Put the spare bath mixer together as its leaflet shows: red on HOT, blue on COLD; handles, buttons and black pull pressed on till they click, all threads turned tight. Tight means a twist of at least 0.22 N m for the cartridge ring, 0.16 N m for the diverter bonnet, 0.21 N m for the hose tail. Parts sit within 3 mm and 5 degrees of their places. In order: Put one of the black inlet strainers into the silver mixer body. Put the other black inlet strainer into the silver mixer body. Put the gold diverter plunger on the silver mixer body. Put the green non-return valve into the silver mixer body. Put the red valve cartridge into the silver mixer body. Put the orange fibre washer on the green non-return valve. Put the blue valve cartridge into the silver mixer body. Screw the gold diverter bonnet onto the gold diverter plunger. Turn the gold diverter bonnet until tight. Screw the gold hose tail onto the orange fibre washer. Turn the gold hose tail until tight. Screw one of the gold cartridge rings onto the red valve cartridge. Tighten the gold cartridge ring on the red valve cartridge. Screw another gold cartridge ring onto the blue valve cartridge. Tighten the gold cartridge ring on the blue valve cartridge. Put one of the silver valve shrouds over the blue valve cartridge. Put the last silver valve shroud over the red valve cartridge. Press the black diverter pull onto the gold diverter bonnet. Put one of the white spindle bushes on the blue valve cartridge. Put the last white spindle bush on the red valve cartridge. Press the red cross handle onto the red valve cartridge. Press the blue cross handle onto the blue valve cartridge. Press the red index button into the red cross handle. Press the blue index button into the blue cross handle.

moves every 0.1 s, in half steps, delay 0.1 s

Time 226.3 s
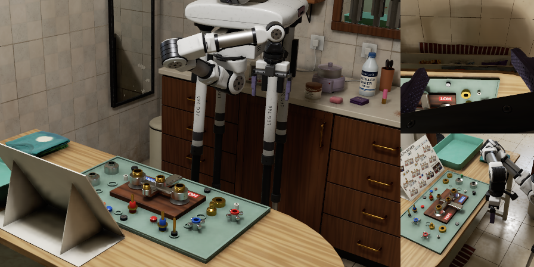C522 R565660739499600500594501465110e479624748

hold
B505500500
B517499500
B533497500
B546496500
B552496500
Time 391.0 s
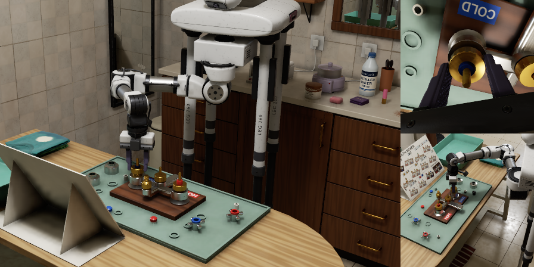C522 R451715697499600501599501490044e430662784

hold
R500502500500544498500
R500502500500588498500
R500502500500606500500
R500502500500606500500e500498500
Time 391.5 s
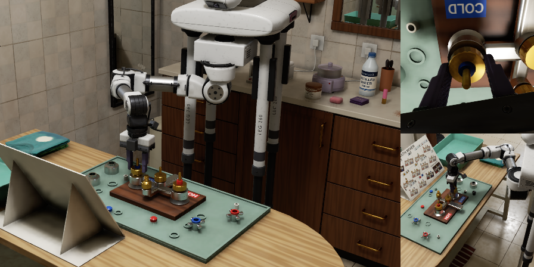C522 R451715697499600501581502442044e430661784

R500502500500608498500
R500502500500602500500
R500502500498578500500
R500502500498552500500
R500502500500538500500
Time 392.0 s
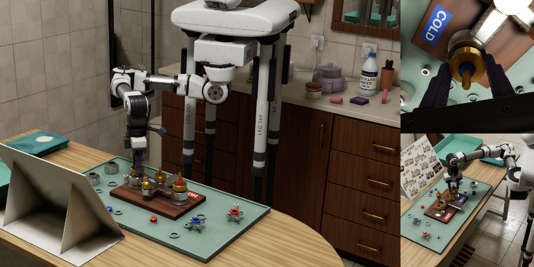C522 R451715697499600501516501401044e430660784

R500502500500534500500
R500502500500534500500e500506500
R500502500500540500500
R500502500498564500500
R500502500498590500500
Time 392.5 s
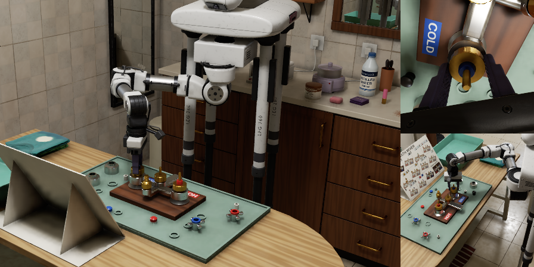C522 R451715697499600501483501401044e430660784

R500502500500604500500
R500502500500608500500e500496498
R500502500500608500500
R500502500500606500500
R500502500500606500500
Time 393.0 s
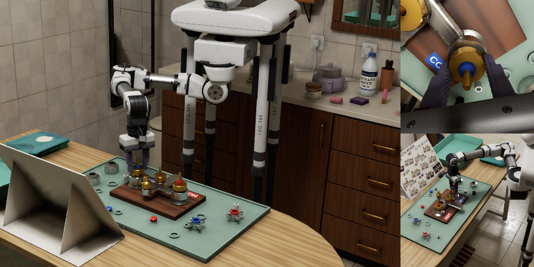C522 R451715697499600501406500467044e430657785

R500502500500606500500e500498502
R500502500500608500500
R500502500500608500500
R500502500500606500500
R500502500500606500500
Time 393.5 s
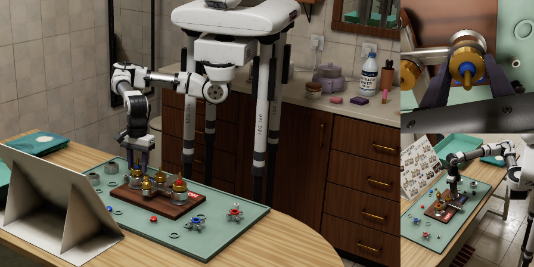C522 R451715697500600501415499553044e430656785

R500502500500608500500e502490498
R500502500500608500500
R500502500500606500500
R498502500500606500500e500494502
R498502500500608500500
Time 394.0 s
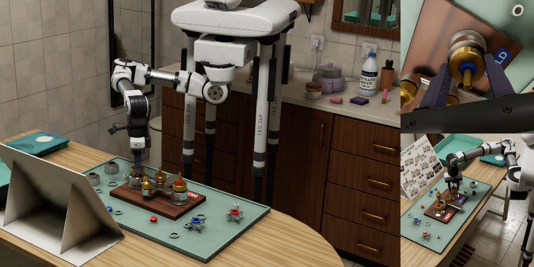C522 R451715697499600501508499600044e430652785

R500502500500608500500
R500502500500606500500
R500502500500598500500
R500502500500562500500
R500502500500524500500
